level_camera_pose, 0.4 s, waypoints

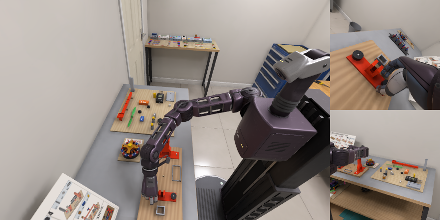R -20 722 252, 0 100 0, 7 0 -100, 29, tips 12 17 105, 20 60 105, 5 59 105, -8 34 55, -18 33 50. Base. Camera 1614, 3 66 75, 100 -4 0
R495680313500600500507500400029t500500500i500500500m500500500r500500500l500500500 B500500500

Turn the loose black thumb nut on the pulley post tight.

R489681317500600500507500400027t501502500m500499500 B500500501
